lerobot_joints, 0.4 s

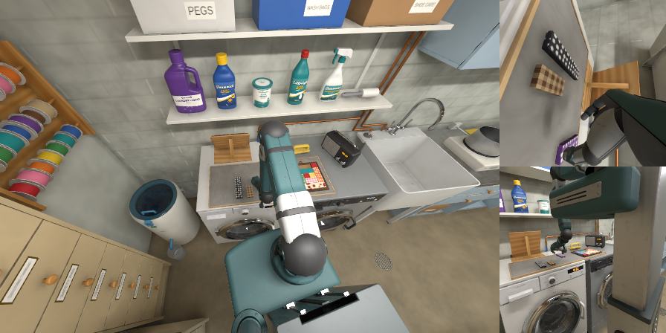R joints 7 69 123 -69 -55, 524 -77 76, 41 -55 -73, 83 56 5, 37, tips 15 11 124, 15 82 125, 6 43 74. Torso joints 864. Base. Camera 12 152 958, 58 -17 -79, -28 -96 0
{"j1.pos": 7.1, "j2.pos": 68.5, "j3.pos": 123.4, "j4.pos": -68.6, "j5.pos": -55.3, "grip.pos": 38, "thumb_x.pos": 14.8, "thumb_y.pos": 10.8, "thumb_z.pos": 124.3, "index_x.pos": 15.0, "index_y.pos": 82.2, "index_z.pos": 125.4, "middle_x.pos": 6.3, "middle_y.pos": 43.3, "middle_z.pos": 74.0, "t1.pos": 864.2, "forward.pos": 0.0, "left.pos": 0.0, "turn_left.pos": 0.0}

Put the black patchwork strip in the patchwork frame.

{"j1.pos": -5.1, "j2.pos": 69.1, "j3.pos": 120.5, "j4.pos": -66.2, "j5.pos": -58.9, "grip.pos": 39, "thumb_x.pos": 14.9, "thumb_y.pos": 10.9, "thumb_z.pos": 124.4, "index_x.pos": 15.0, "index_y.pos": 82.4, "index_z.pos": 125.4, "middle_x.pos": 6.3, "middle_y.pos": 43.3, "middle_z.pos": 74.1, "t1.pos": 864.1, "forward.pos": 0.0, "left.pos": 0.0, "turn_left.pos": 0.0}
